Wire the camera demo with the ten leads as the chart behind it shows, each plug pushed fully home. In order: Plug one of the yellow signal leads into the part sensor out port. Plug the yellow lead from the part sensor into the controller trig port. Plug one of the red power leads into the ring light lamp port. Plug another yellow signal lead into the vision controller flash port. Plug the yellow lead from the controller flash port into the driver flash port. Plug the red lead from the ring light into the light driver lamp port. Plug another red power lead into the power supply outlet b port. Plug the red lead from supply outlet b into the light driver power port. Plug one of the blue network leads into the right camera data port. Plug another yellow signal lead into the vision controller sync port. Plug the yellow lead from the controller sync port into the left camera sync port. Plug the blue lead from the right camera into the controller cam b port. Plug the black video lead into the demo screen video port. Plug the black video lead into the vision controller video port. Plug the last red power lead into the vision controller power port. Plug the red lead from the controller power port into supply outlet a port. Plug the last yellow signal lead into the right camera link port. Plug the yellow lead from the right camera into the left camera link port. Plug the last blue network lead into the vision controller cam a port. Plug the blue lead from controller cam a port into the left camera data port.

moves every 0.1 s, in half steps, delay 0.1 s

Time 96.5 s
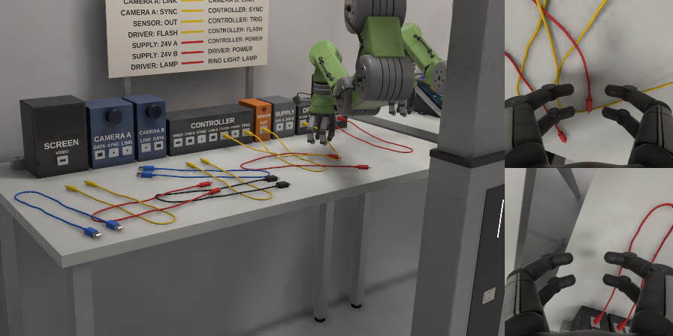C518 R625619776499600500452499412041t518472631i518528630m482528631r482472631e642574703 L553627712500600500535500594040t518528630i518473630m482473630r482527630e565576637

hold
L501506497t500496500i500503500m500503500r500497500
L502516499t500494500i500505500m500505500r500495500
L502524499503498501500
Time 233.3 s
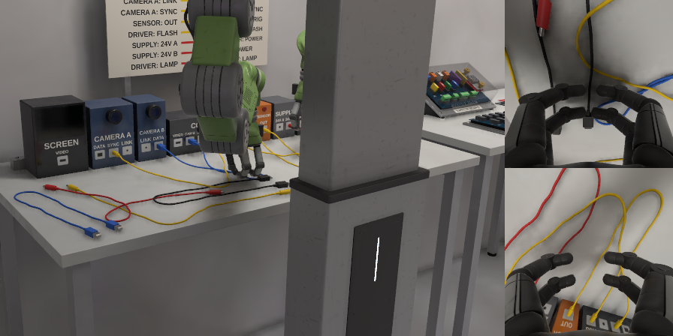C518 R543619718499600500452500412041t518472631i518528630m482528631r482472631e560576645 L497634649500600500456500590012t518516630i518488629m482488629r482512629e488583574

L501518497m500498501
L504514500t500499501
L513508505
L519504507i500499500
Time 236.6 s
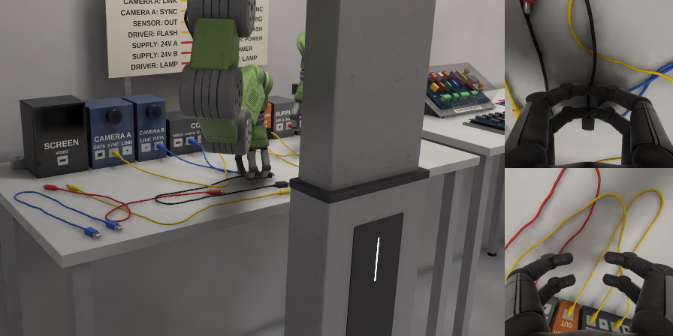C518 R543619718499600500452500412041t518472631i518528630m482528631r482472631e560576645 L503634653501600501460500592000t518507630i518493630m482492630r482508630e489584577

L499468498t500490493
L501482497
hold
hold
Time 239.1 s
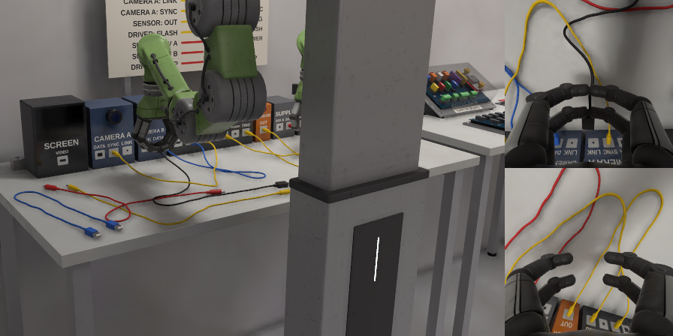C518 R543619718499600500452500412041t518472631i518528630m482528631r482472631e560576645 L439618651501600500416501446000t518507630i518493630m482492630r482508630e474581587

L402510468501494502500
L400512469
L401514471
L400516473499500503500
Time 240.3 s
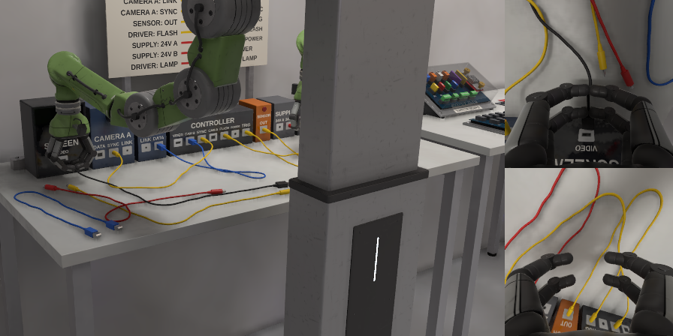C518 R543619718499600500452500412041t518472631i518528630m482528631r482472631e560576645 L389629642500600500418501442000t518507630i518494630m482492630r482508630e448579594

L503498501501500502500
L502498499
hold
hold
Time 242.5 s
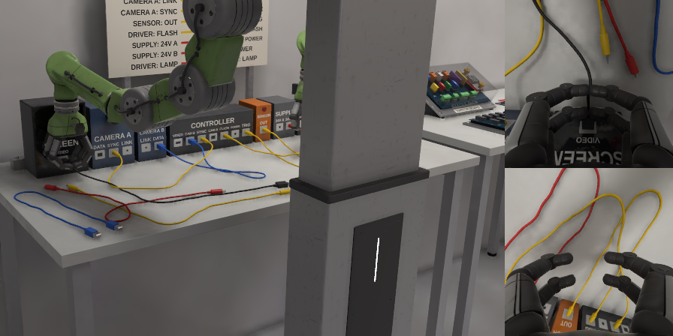C518 R543618717499600500452500412041t518472631i518528630m482528631r482472631e560576645 L387629647499600501418500442000t518507630i518493630m482492630r482508630e446577598

L505500496r500494497
L505500496
hold
Li500506497
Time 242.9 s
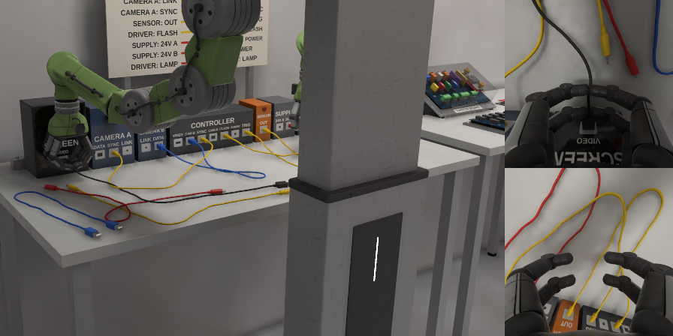C518 R543619718499600500452500412041t518472631i518528630m482528631r482472631e560576645 L387629646499600501418500442000t518507631i518493631m482492630r482509631e447578597

L503500497
Li500505497m500505497r500494497
Lt500502499i500499499m500499499r500500499
Lt500512500i500488500m500488500r500511500
Lt501519501i500480500m500481500r500518500
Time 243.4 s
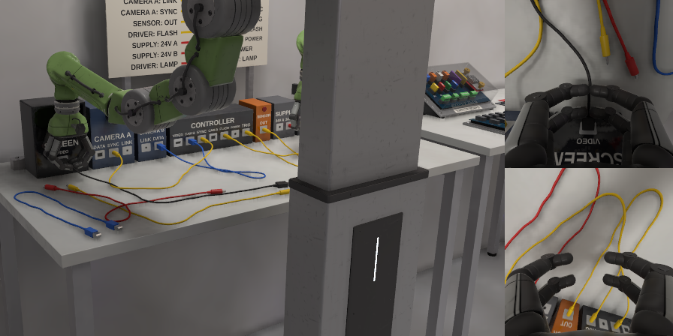C518 R543619718499600500452500412041t518472631i518528630m482528631r482472631e560576645 L387629646499600501418500442001t518509630i518492631m482491630r482509630e446578597

Lt501517500i500482500r500518500
Lt500510500m500490500r500511500
hold
Lm500498500
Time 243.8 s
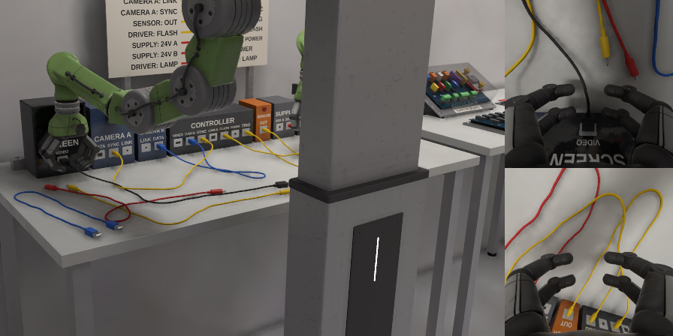C518 R543619718499600500452500412041t518472631i518528630m482528631r482472631e560576645 L387629646499600501418500442039t519528631i518473630m482473630r482527630e447578597

hold
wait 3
L503498497
hold
L504496494
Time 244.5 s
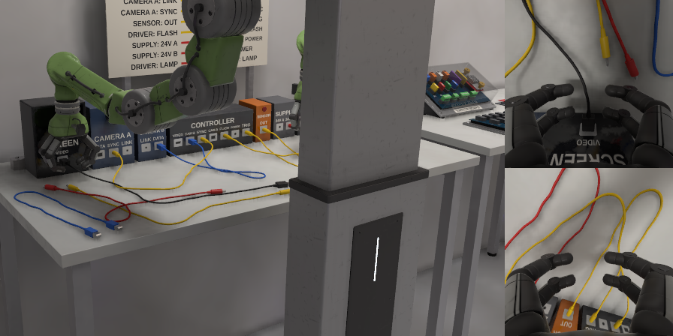C518 R543619718499600500452500412041t518472631i518528630m482528631r482472631e560576645 L387629646499600501418500442040t518528631i518472630m482472630r482528630e447578597

L506490493
L508482490
L514476487500502500500
L526474484499506498500
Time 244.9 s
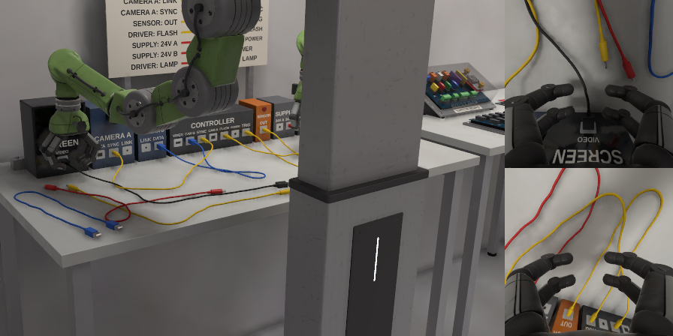C518 R543619718499600500452500412041t518472631i518528630m482528631r482472631e560576645 L389627644499600501418500442040t518528631i518472630m482472630r482528630e448578596

L546476485499516498500
L567484489497526499500
L585494494497536499500
L596498498499542498500
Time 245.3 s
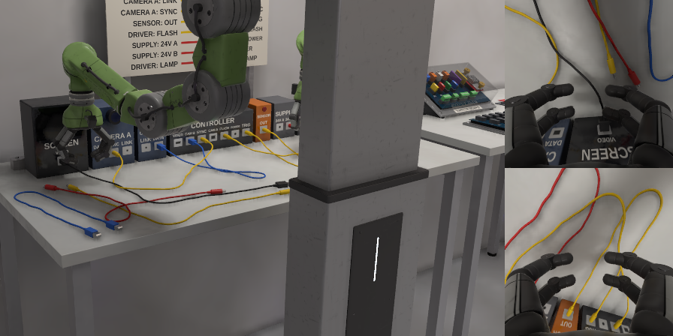C518 R543619718499600500452500412041t518472631i518528630m482528631r482472631e560576645 L400623642499600500411500455040t518528631i518472630m482472630r482528630e454579592

L598500499499542498500
L598500499499542498500
L600502498499544498500
L598502499499544498500
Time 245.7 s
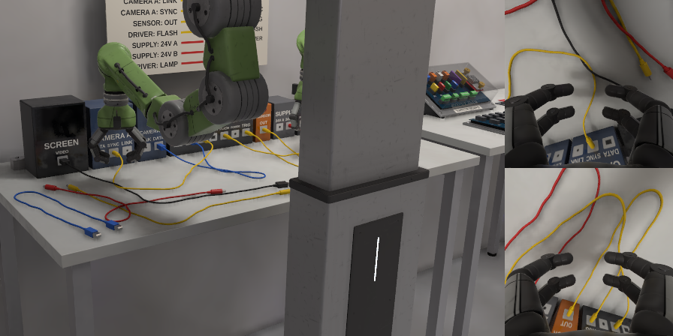C518 R543619718499600500452500412041t518472631i518528630m482528631r482472631e560576645 L421623642499600501401499485040t518528631i518472630m482472630r482528630e467582586

L598502499499542498500
L598500499499542498500
L598500497499544498500
L598502497499544498500
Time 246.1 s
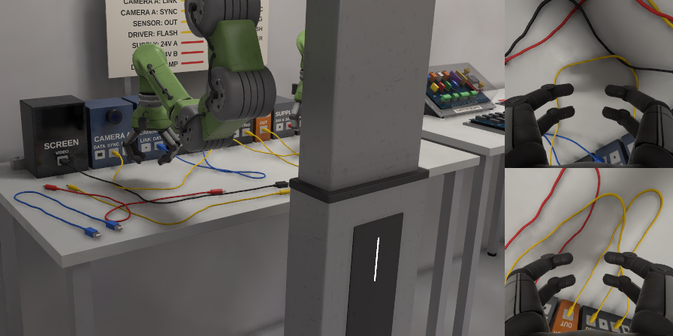C518 R543619718499600500452500412041t518472631i518528630m482528631r482472631e560576645 L442623642499600500402499517040t518528631i518472630m482472630r482528630e478582578

L599502496499542498500
L599500496499542498500
L599500496499544498500
L599502496499544498500
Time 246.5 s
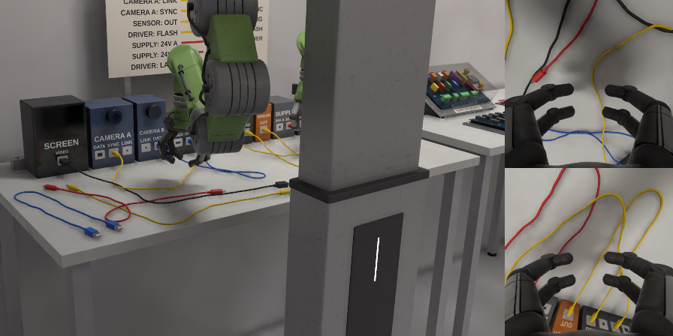C518 R543619718499600500452500412041t518472631i518528630m482528631r482472631e560576645 L463623642499600500412499548040t518528631i518472630m482472630r482528630e484582571

L599500494501542497500
L599500496501544497500
L599500496499544498500
L601500495499542498500
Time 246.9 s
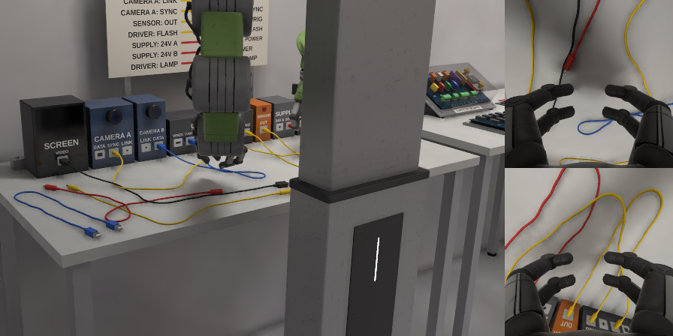C518 R543619718499600500452500412041t518472631i518528630m482528631r482472631e560576645 L485623641499600500432499574040t518528631i518472630m482472630r482528630e486582567

L599502494499540498500
L594504494499538498500
L582510496500530496500
L565514497500518496500
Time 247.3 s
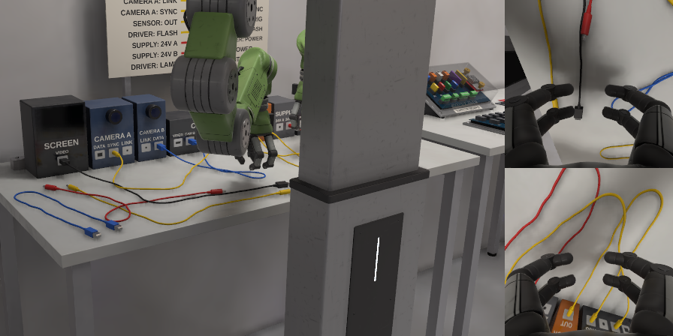C518 R543619718499600500452500412041t518472631i518528630m482528631r482472631e560576645 L505624641499600500456500590040t518528631i518472630m482472630r482528630e487582569

L543514498501510497500
L525510497
L512506497
hold
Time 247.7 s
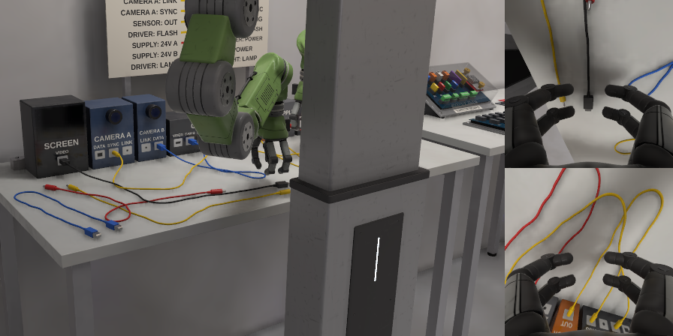C518 R543619718499600500452500412041t518472631i518528630m482528631r482472631e560576645 L514627641500600500462500593040t518528631i518472630m482472630r482528630e489584570

hold
hold
L498504496t500493500i500505500m500505500r500495500
L497512497
L495520498i500505500m500505500r500495500
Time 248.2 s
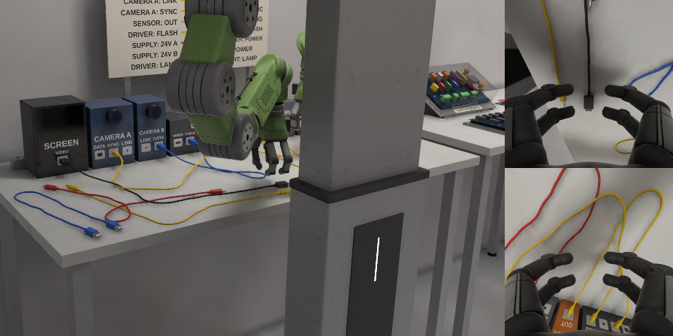C518 R543619718499600500452500412041t518472631i518528630m482528631r482472631e560576645 L514627640500600500462500593038t518527631i518473630m482473630r482527630e489585570

L494524496i500505500m500505500r500495500e497506495
L496526495i500505500m500505500r500495500e497504493
L496526495t500498499i500505500m500505500r500495500
L497524497t500497499i500505500m500505500r500495500
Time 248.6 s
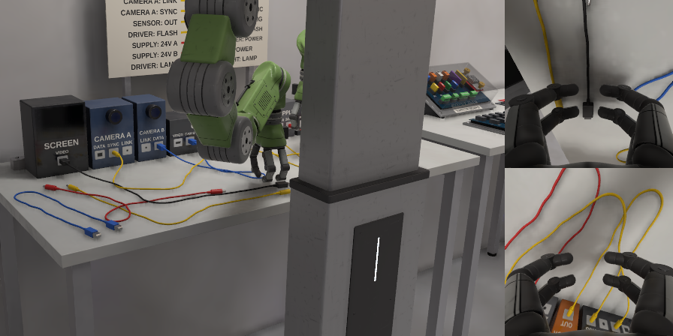C518 R543619718499600500452500412041t518472631i518528630m482528631r482472631e560576645 L513632640500600500462500593026t518521631i518480630m482479630r482521630e488586569

L499522498t500497500i500505500m500505500r500495500
L501518497t500497500i500505500m500505500r500495500
L501510497t500496500i500505500m500505500r500495500
L499504498t500496500i500505500m500505500r500495500
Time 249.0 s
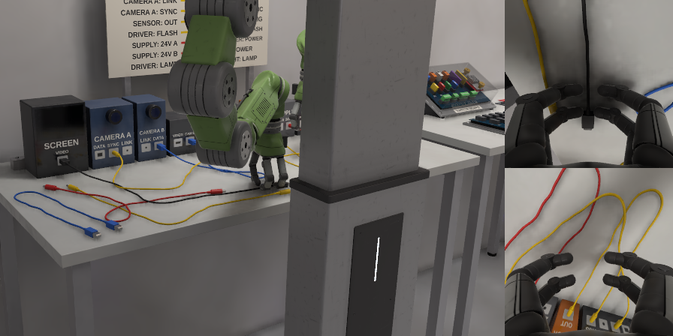C518 R543619718499600500452500412041t518472631i518528630m482528631r482472631e560576645 L512637640500600500462500592017t518518631i518485630m482485630r482515630e488588568

Lt500496500i500505500m500505500r500495500
Lt500496500i500505500m500505500r500495500
Lt500496500i500505500m500505500r500495500
Lt500496500i500505500m500499500r500500499
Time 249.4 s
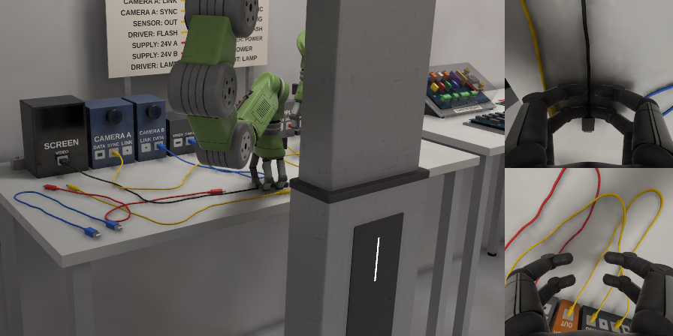C518 R543619718499600500452500412041t518472631i518528630m482528631r482472631e560576645 L512638640500600500462500593006t518513630i518491631m482490631r482510631e488589568

Lt500496500i500505500m500499499r500501499
Lt500495500i500505500
Lt500495500i500506500
Lt500499499i500502499m500501500r500499500
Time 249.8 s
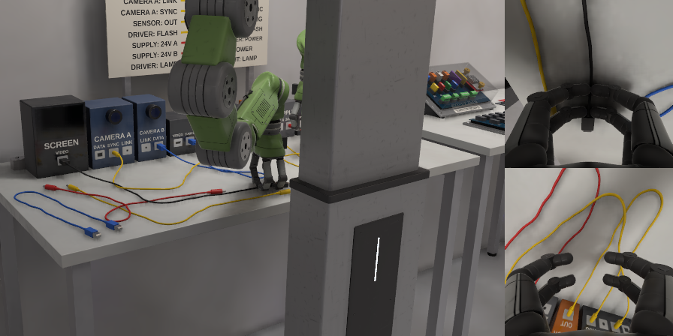C518 R543619718499600500452500412041t518472631i518528630m482528631r482472631e560576645 L512638640500600500462500592000t518509631i518494632m482490631r482510631e488589568

L500502496t500495496i500509494m500508497r500493497
Lt500491493i500514490m500513493r500487493
Lt500489492i500517488m500515491r500485491
L499494498t500492495i500512492m500510494r500490494
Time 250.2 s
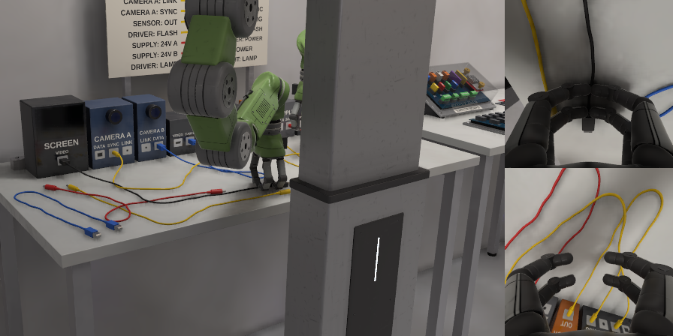C518 R543619718499600500452500412041t518472631i518528630m482528631r482472631e560576645 L512638640500600500462500593000t518509631i518495631m482492630r482509630e488589568

L501484497t500494497i500508495m500506497r500494497
L501468497t500495497i500507496m500504498r500495498
L501458497
L500458500
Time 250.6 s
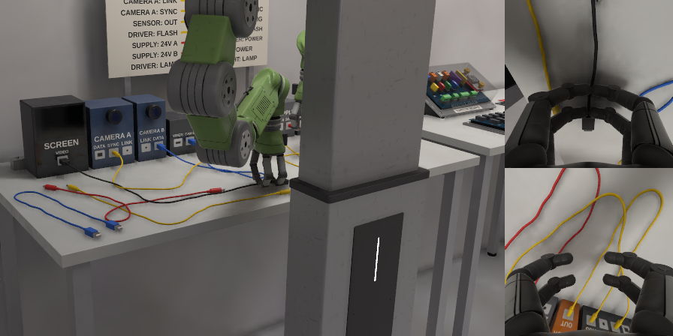C518 R543619718499600500452500412041t518472631i518528630m482528631r482472631e560576645 L512634640500600500462500593000t518509631i518495631m482492630r482508630e488587568

L499468498
L501482497498500501500
hold
hold
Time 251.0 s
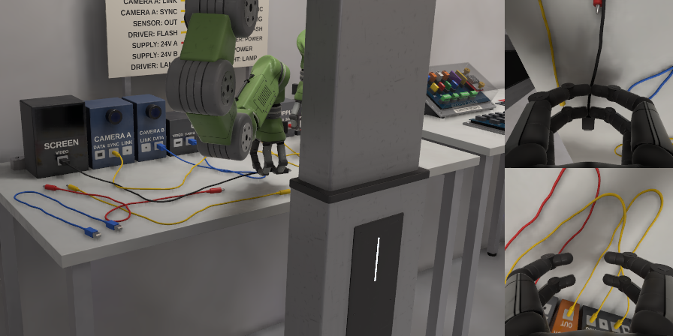C518 R543619718499600500452500412041t518472631i518528630m482528631r482472631e560576645 L512628640500600500462500593000t518509632i518495631m482492630r482508630e488584569

L499498498
hold
hold
R508498503 L503484501500498500500
R518498510 L505466506500494500500
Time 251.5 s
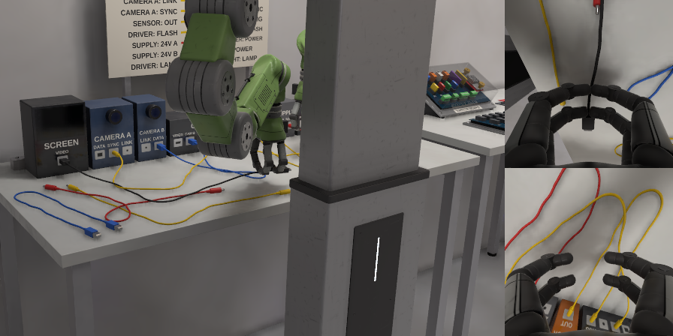C518 R543619718499600500452500412041t518472631i518528630m482528631r482472631e560576645 L512627640500600500462500593000t518509632i518495631m482492630r482508630e488584570

R527500516 L508446516500488500500
R534500522 L507432530500480500500
R529500520 L502440547500468500500
R521498512 L494460564500458500500e515466561
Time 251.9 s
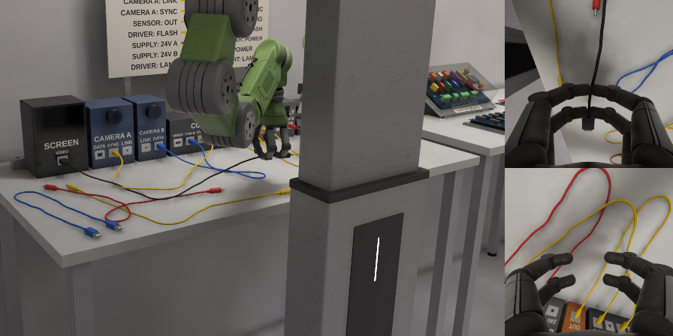C518 R548619721499600500452499412041t518472631i518528630m482528631r482472631e561576648 L513617644500600500454500589000t518509632i518495631m482492630r482508630e490578575

R511498504 L488482580500450500500e515476572
L481496588501444502500e511484576
L468506583503438501500e503492569
L455508574504436500500e493498556
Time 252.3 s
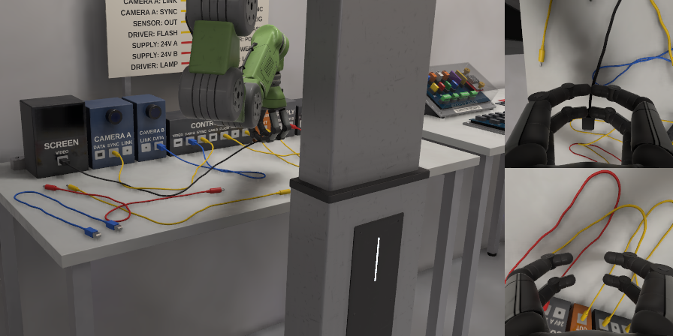C518 R551619724499600500452500412041t518472631i518528630m482528631r482472631e562576649 L511612661500600498425501566000t518509632i518495631m482492630r482508630e493572591

L437514560503432501500
L424516550502430499500
L420520546502430499500m500505497
L416522543503430501500t501494496i500508495m500506496r500494496
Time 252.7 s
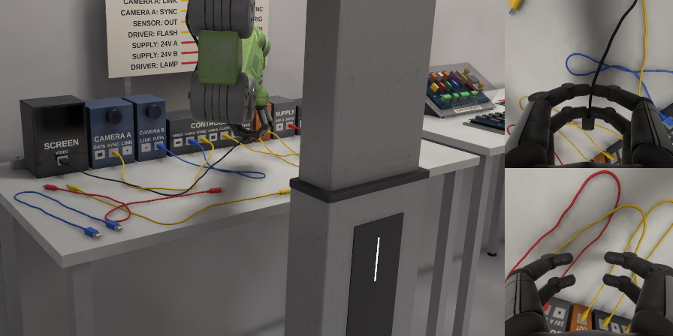C518 R551619723499600500452500412041t518472631i518528630m482528631r482472631e562576649 L498615676500600499402501521000t518509632i518495631m482492630r482508630e490572602

L412524534503436501500i500509495m500507496r500493496
L409526526503440501500t500493496i500510494m500508496r500492496
L406526521503444501500t500493495m500509495r500492495
L409528518503448501500t500492495i500511493r500491495
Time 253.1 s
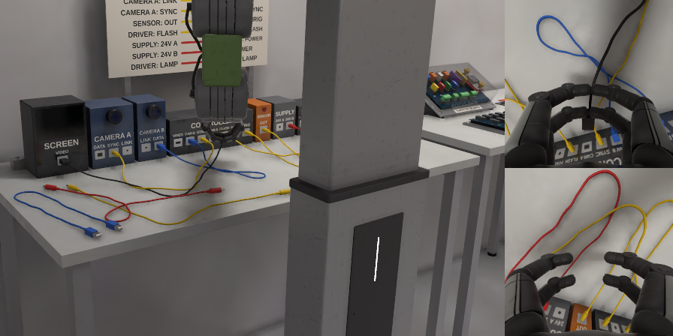C518 R551619724499600500452500412041t518472631i518528630m482528631r482472631e562576649 L480620684501600499404500472000t518509632i518496631m482492630r482508630e484575610

L422530518504458500500t500491494i500512492m500510494r500490494
L438528522505470497500i500513492m500511494r500489494
L457522522505484497500t500490494i500514491m500512493r500488493
L476518520505494497500t500490493
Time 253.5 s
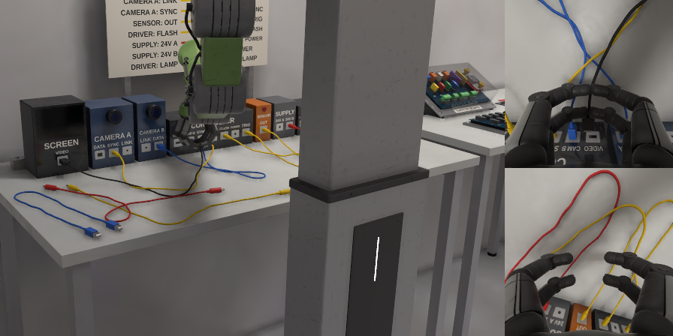C518 R551619723499600500452500412041t518472631i518528630m482528631r482472631e562576649 L463626689502600500417502444000t518509631i518496631m482492630r482508630e476577614

L488512512t500489493i500515490m500513492r500487492
L492504506t500489492i500516489m500514491r500486491
L496500502t500490493i500515490m500513492r500488492
Lt500493496i500510494m500508496r500492496
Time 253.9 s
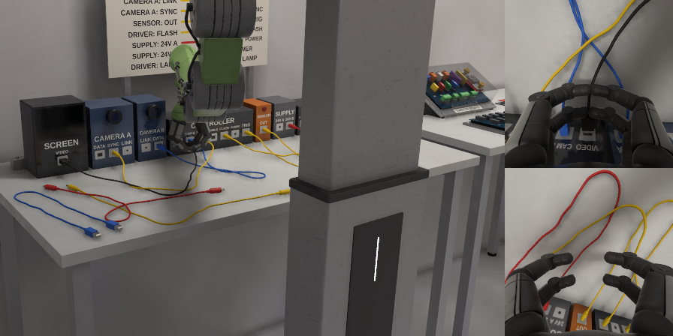C518 R551619724499600500452500412041t518472631i518528630m482528631r482472631e562576649 L459629693503600502419504441000t518509632i518496631m482492630r482508630e474577617

Lt500494496i500509495m500507497r500493497
hold
Lm500507496r500493496
Lt500493496
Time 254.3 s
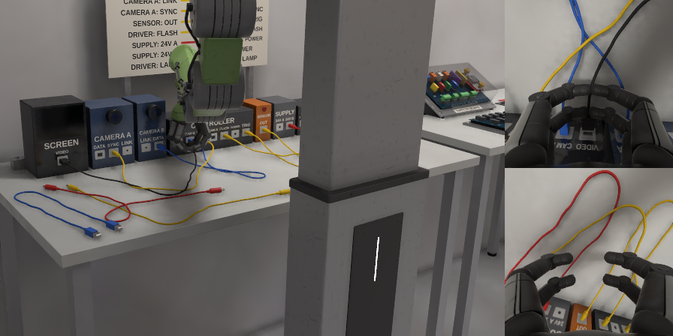C518 R551619723499600500452500412041t518472631i518528630m482528631r482472631e562576649 L459629693503600503419504442000t518509632i518495631m482492631r482508631e474577617

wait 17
L499500498
L497500499
L495500503503500501500
L494498505
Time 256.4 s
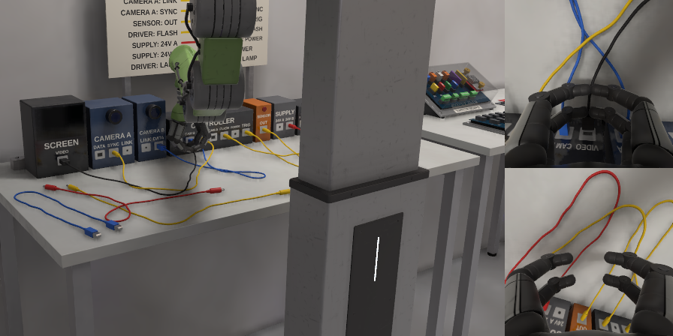C518 R551619724499600500452500412041t518472631i518528630m482528631r482472631e562576649 L459629693503600503419504442000t518509632i518495631m482492631r482508631e474577617

L494498507
L494498507
L493496508
L489494509t500492495i500511493m500509495r500491495
